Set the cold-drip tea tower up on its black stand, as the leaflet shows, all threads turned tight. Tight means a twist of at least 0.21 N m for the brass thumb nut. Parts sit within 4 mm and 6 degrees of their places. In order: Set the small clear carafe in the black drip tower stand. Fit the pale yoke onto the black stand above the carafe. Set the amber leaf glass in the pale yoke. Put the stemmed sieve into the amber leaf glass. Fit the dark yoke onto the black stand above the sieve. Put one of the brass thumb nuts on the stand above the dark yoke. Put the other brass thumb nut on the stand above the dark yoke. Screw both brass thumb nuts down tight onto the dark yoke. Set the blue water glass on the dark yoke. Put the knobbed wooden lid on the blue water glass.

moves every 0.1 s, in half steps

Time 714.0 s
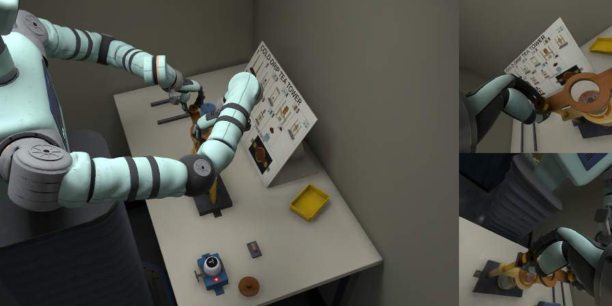C548 R483737468499600500400499502020t513520604i519553606m503553605e477695405 L470738504499600500423500436026t513481605i517442606m503443605e403713542

Lt500496500m500505500
Lt500495500m500505500
Lt500499500i500503500m500501500
R497498498501506498500 L498498499500506500500t500493498i499508498m500503498
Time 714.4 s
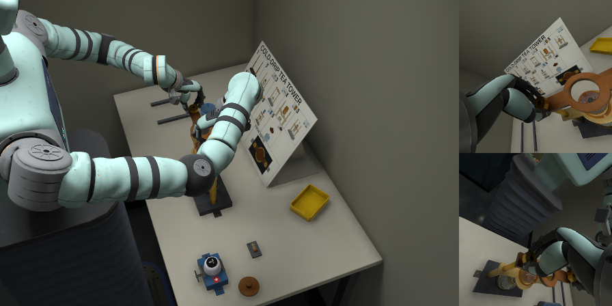C548 R483737468500600500400500503020t513520604i519553606m503553605e477695405 L470737504499600500423500436023t513479605i518441606m503445606e403713542

R497498498501516498500 L498498499500514500500t501486496i499512497m501505497
R498496499500536500500 L497496498500534500500t501484495i499512496m501506497
R498498499500556500500 L495496497500556500500t500487497i500509498m500504499
R498498496500576500500 L497496498500578500500t500487496i500510497
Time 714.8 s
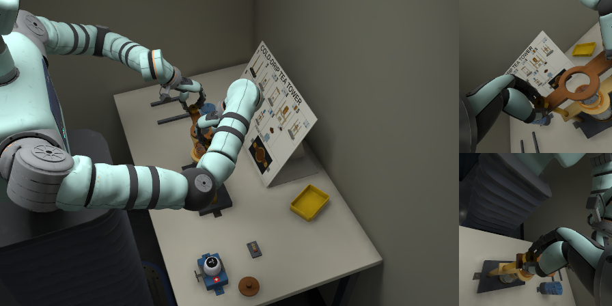C548 R483737468500600500404500528020t513521604i519553606m503553605e478699398 L470738504499600500410499457020t514477604i518442605m503446605e399710547

R498498496500590500500 L497496498499592502500t500486496i500512497m500505498
R498498496500596500500 L495496497497596501500t500484495i499513496m501506497
R498498496502596501500e480542435 L495496497498598499500i499514496m501507497
R498498496502596501500 L494496498498598499500
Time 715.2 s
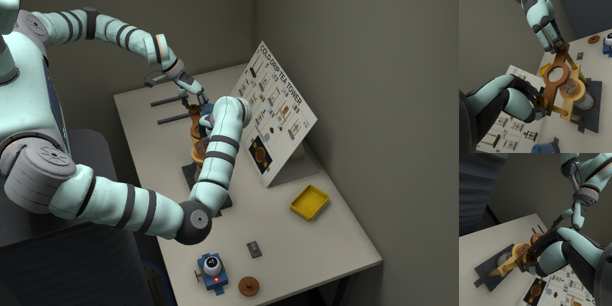C548 R483737468500600500453500588020t512521604i519553606m503554605e475707383 L470738504499600501406499535020t513476604i518442606m503445605e391700556

R498498496500598500500t505521494i498485495 L494496498497598501500i499515496
R496498495500596500500e478528467 L496496500497596501500e522484500
R496498495501596498500 L496496500499596502500
R497500498500598500500e476532504 L494496498499598502500
